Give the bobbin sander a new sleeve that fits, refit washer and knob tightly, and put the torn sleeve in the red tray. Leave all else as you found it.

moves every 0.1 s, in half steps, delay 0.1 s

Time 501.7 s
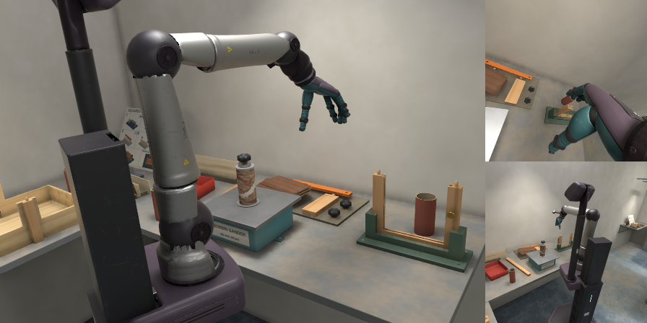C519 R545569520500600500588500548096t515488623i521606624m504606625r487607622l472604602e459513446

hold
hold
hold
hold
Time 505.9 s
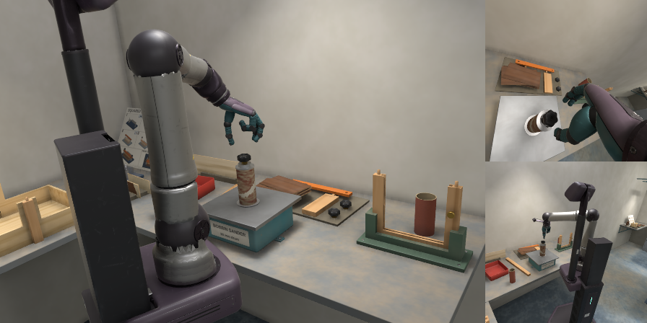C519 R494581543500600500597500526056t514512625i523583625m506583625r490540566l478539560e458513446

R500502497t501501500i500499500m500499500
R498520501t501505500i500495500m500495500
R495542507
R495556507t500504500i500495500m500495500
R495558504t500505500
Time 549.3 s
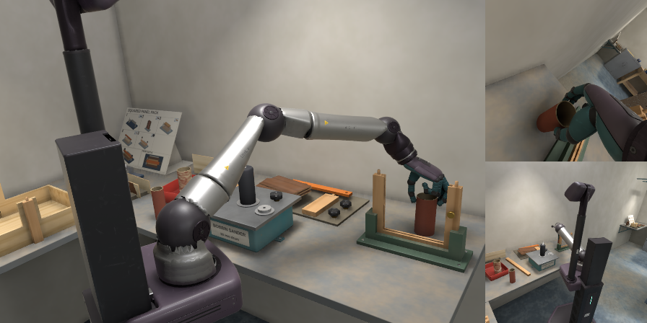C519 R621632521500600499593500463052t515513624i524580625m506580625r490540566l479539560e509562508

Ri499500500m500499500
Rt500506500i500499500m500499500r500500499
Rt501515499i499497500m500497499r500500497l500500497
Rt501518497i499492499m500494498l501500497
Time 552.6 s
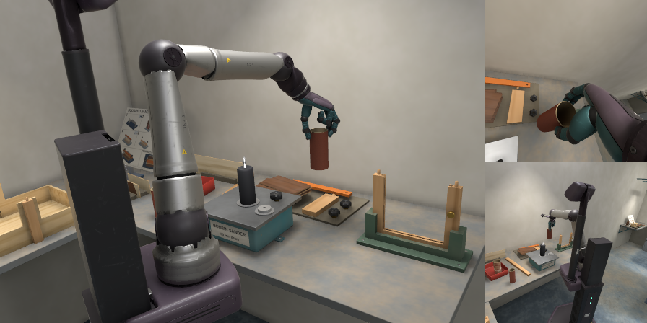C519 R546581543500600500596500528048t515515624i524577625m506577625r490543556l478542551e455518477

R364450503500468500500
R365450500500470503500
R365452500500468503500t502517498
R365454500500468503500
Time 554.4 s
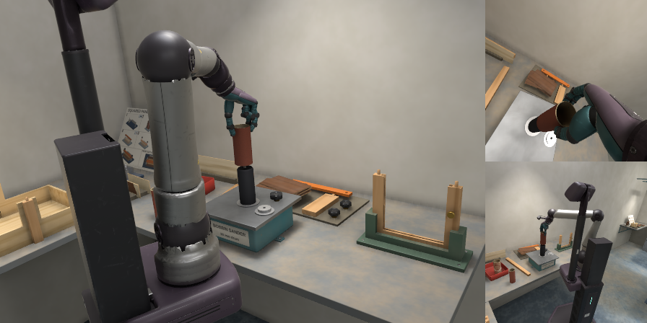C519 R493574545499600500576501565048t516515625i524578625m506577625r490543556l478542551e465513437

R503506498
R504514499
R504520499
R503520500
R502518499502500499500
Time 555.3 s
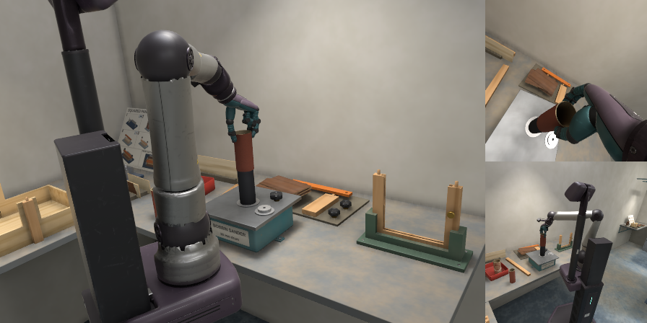C519 R494579545500600500576500565048t516515625i524578625m506577625r490543556l478542551e464513438

hold
R500498497
Rt500517497m500493499
R500508497
R499528496
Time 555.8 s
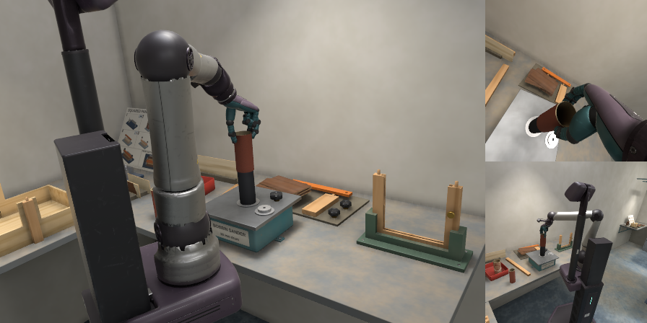C519 R494580545500600500576500565048t515515624i524578625m506577625r490543556l478542551e464513438

R496550495
R496568495
R498576497
R499580496
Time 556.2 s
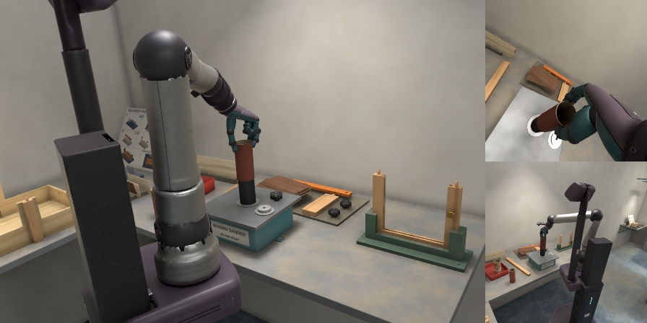C519 R493588545500600500576500565048t515515624i524578625m506578625r490543556l478542551e463513439

R499578496
R499574496
R499562496
R500548497
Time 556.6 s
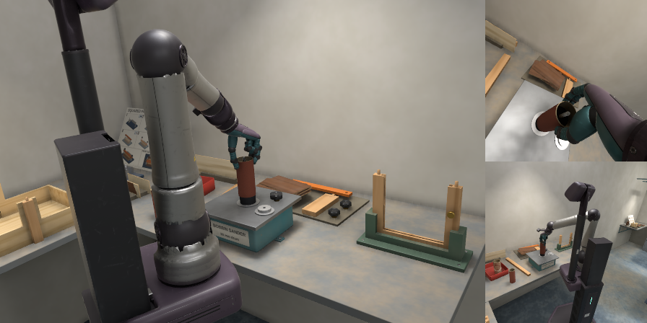C519 R493603545500600500576500565048t515515624i524578625m506578625r490543556l478542551e460513446

R500530497
hold
hold
hold
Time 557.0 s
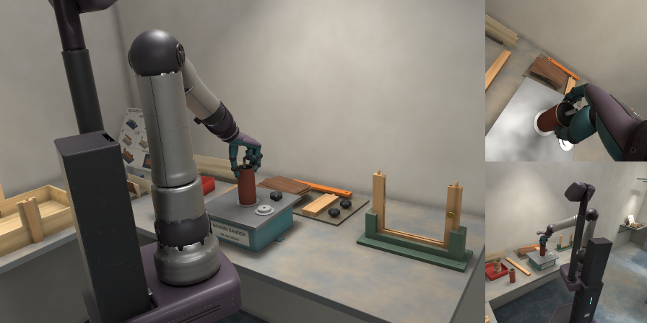C519 R493606545500600500576500565048t515515624i524578625m506578625r490543556l478542551e459513448

hold
Rt501508499i500496499m500496499
Rt500501500i500500501m500499500
Rt500498500i500502500m500502500
Rt500496500i500504500m500505500
R500500497t500496500i500506500m500506500r500499502l500499501
Rr500497503l501497503
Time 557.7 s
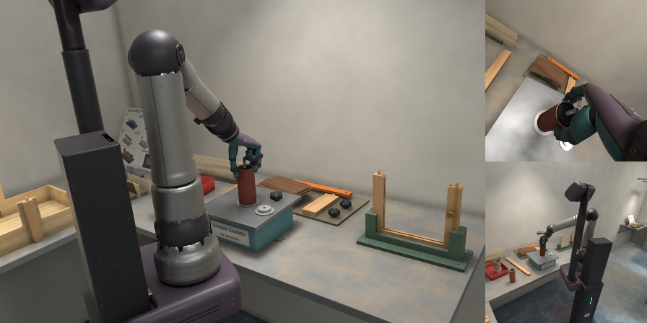C519 R493606545500600500576500565056t515511624i524582625m506582625r490543556l478542551e459513448

Rt500499500i500502500r500499505l500499504
Rr500499503l500499503
Rr500500502l501499506
Rr500501504
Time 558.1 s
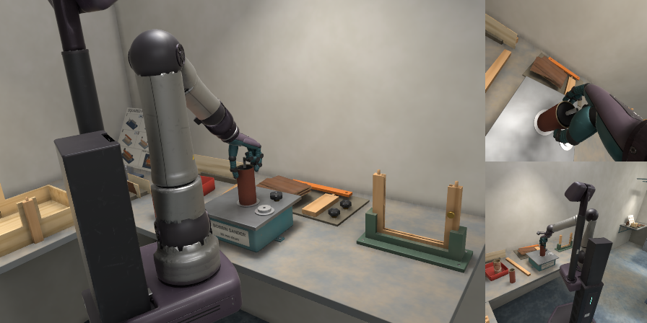C519 R493607545500600500576500565060t515510624i524584625m506584625r490541561l478539556e459513448

Rr500500504
hold
hold
R500476497r500499501
R500450497t500505500i500495500m500495500r500499502
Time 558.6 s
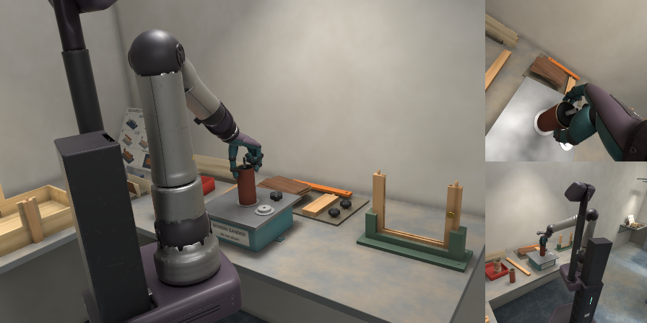C519 R493606545500600500576500565060t515510624i524584625m506584625r490541564l479539559e459513448

R500418497
R501402494t500505500i500495500m500495500
R509404483502500499500t500504500i500495500m500495500e532506444
R520424467t500504500i500495500m500495500
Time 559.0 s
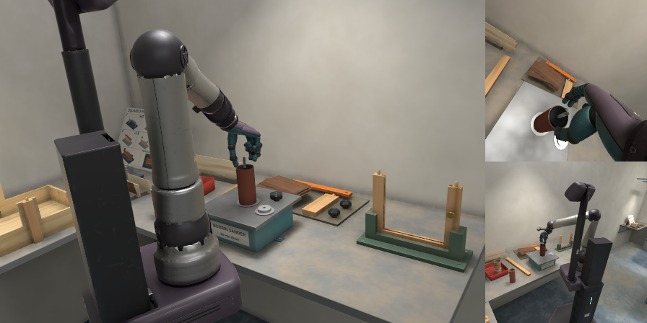C519 R493596544500600500576500565050t515514624i524579625m506579625r490540566l479539559e461513442

R534458440502500499500t500504500
R548492422502500499500t500502500
R547538417504500499500t500508499i499496499m500496499r500501498l500501499
R543574428t500502500i500498500m500499500r500500499l500501500
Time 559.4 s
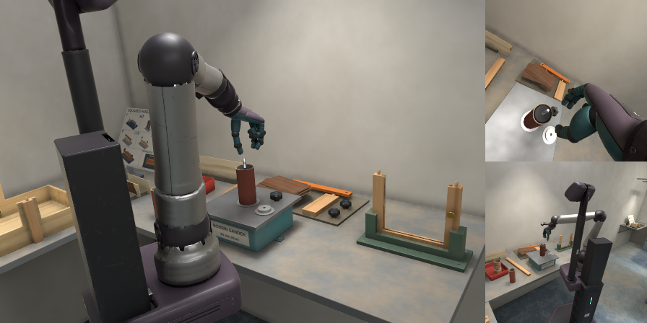C519 R499587535501600502576498565041t515518624i524574625m506574625r490540566l479539559e468516427

R527606448t500499500i500501500m500501500r500500501
R517622466503500498500t500497500r500500501l500500501
R508626481m500501500
R503618490
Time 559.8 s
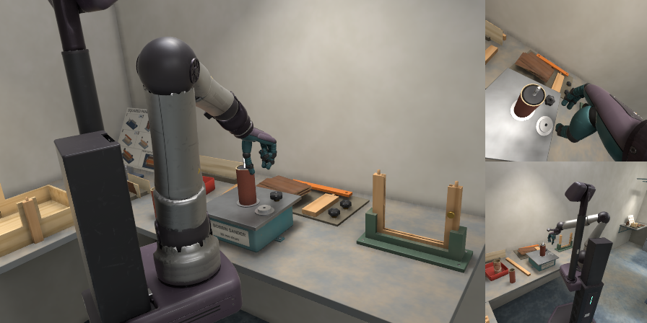C519 R504601527501600504576497565040t515520624i524574625m506574625r490540566l479540559e467516426

R499594496
R498570497
R499540496
hold
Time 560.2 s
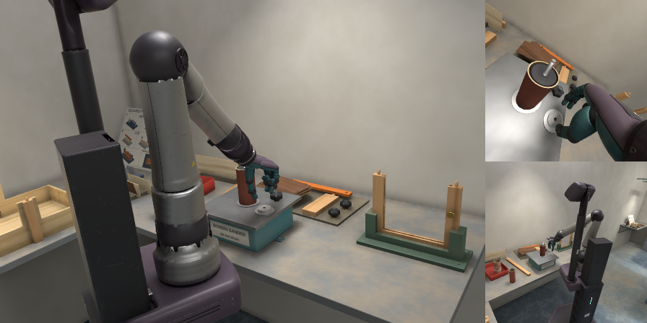C519 R504619526502600504576496565040t515519624i524575625m506575625r490540566l479539560e461513439

hold
hold
hold
R504514499
R506526498
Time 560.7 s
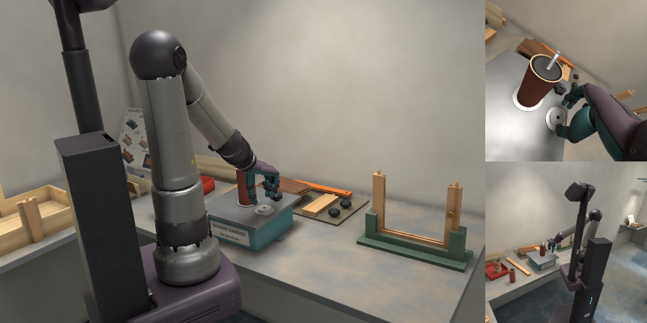C519 R504621526502600504576496565040t515519624i524575625m506575625r490540566l479539560e460513442

R506536498
R503536498
R502530496
R500524497
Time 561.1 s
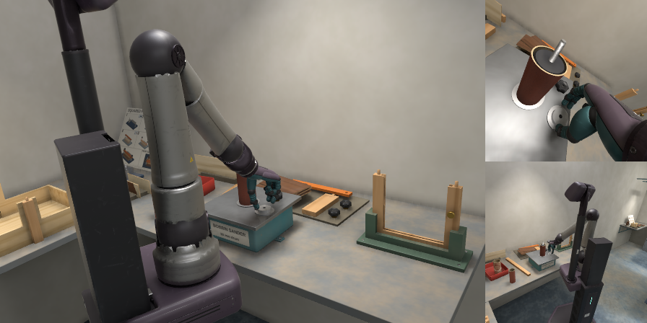C519 R505626526502600504576496565040t515519624i524575625m506575625r490540566l479539560e459513447

hold
hold
hold
R500502497t500504500i500495500m500495500
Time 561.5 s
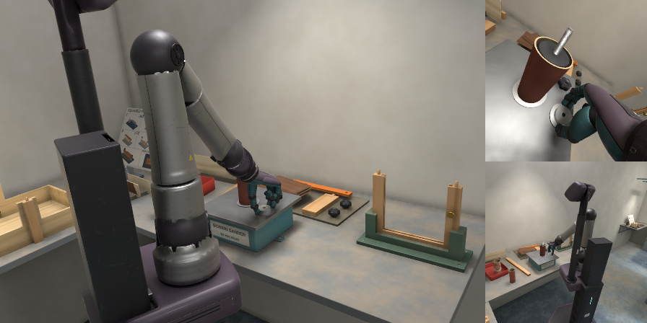C519 R505629526502600504576496565040t515519624i524575625m506574625r490540566l479539560e458513451

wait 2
Rt500504500i500501500m500496500
Rt500503500i500498500m500499500
Rt501510499i499495499m500496499r500500498l500500498
Rt501516497i499491498m500493498r500500497
Rt502518496l501500497
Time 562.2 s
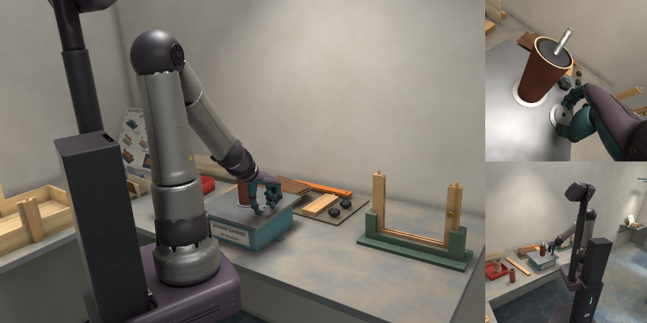C519 R505629526502600504576496565035t515521624i524571625m506571625r490540565l478539559e458513451

Rt502518496i499491498m500492498r500500497
Rr500500497l501501498
Rr500500497l501500498
Rr500500497l500500498
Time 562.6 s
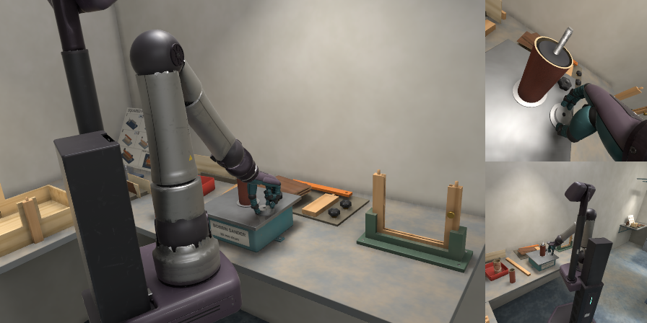C519 R505629526502600504576496565034t515521624i524570625m507570625r490540562l479540556e458513451

hold
Rm499492498r500501497l500500498
hold
R502492499l500501498
R502472499r499501498
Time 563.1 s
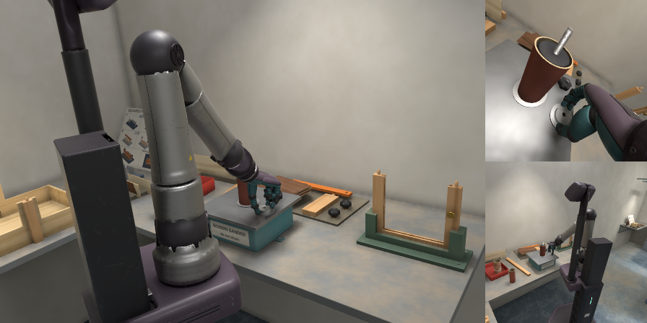C519 R505629526502600504576496565034t515521624i524570625m506570625r491541558l479540553e458513451

R503440500
R502404499t502516497i499494499m500494498r499501499l500501499
R499382498t501513497i499495499m500495498r500502499
R496370498e538518383
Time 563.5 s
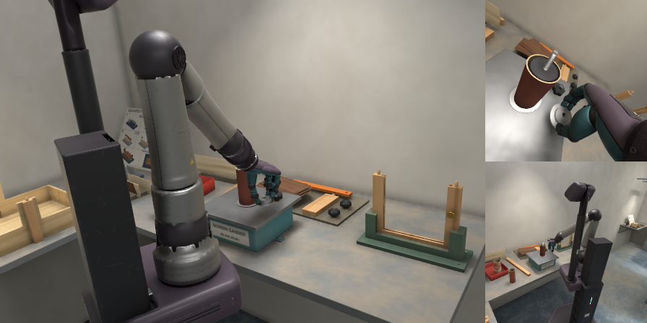C519 R505616526502600505576495564034t515521624i524570625m506570625r490542556l478541551e461513436

R492366506t501514497e538520406
R485368517t502516497i499494499m500494499e533516436
R476380534t502518496i499493498m500493498e520508477
R462400555t502519496i499492498e505496516
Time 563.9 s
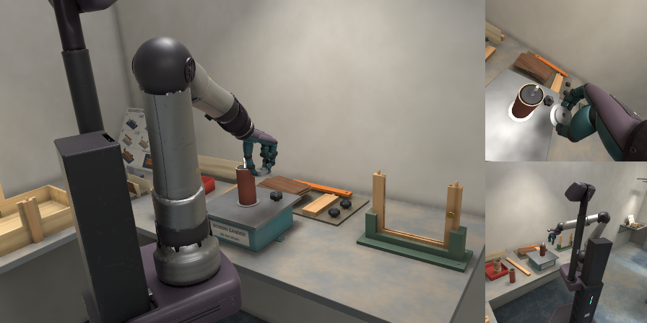C519 R504597528502600505576495564034t515521624i524570625m506570625r490543556l478542551e466516425

R452432571t502518496m500492498e493488549
R446468581
R452500571t502516497i499494499m500493498
R467522549t501513497i499495499m500495498
